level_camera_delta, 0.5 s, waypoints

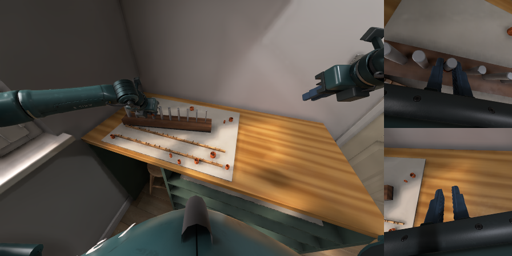R 361 187 351, 2 76 64, 100 0 -2, 15. L -184 342 490, 8 78 62, 99 0 -12, 17. Base. Head 1 42. Camera 420, 0 67 74, 100 0 0

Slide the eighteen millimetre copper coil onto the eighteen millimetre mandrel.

R500500500 L499524499499500500484 B500500500
